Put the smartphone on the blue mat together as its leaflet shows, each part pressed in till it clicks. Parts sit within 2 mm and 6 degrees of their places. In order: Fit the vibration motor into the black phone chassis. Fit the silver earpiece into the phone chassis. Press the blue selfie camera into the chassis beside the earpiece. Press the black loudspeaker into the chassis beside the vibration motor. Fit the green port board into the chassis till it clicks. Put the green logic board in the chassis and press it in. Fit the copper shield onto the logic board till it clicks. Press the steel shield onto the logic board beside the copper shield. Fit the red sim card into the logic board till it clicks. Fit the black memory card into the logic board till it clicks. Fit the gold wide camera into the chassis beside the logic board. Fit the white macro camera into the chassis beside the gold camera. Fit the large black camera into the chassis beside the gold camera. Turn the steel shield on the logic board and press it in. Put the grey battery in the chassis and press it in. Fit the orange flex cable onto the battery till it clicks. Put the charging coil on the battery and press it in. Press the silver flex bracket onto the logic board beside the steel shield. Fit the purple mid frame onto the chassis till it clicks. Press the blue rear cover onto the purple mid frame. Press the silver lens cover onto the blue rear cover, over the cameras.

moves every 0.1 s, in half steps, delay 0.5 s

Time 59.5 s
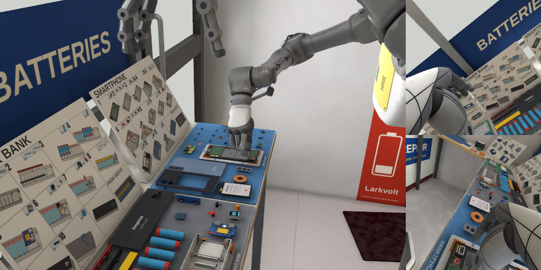C525 R533642513516598493465499406012t516530622i518570624m507547580r489544571e588585609 L490530385500600500596500473104t509510633i525388635m506387635r489387631e569533334

R502508501t500501500i500499500m500500501r500500501
R502508501t500502499i500497499m500500499r500500499
R502508501t500499501i500500501m500500502r500500502
R502508501
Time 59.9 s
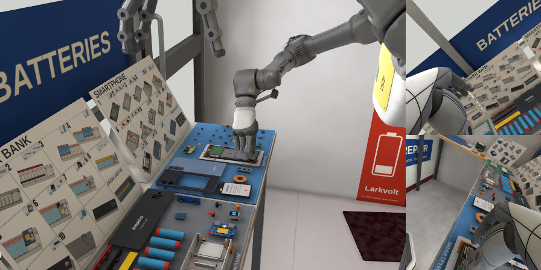C525 R536644513515598492465497406002t518538622i519565624m507547580r489544571e590586609 L490530385500600500596500473104t509510633i525388635m506387635r489387631e569533334

R503510502
R503514502t500502500i500498500m500500499r500500499
R503518502i500498499m500500496r500500497
hold
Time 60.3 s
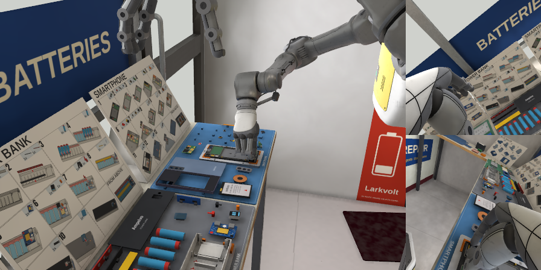C525 R536646512515598491465497406000t518540622i519562623m507547579r489543571e590587609 L490530385500600500596500473104t509510633i525388635m506387635r489387631e569533334

Rt500502500m500500497r500500497
Rm500500497r500500497
hold
Rm500500497r500501497
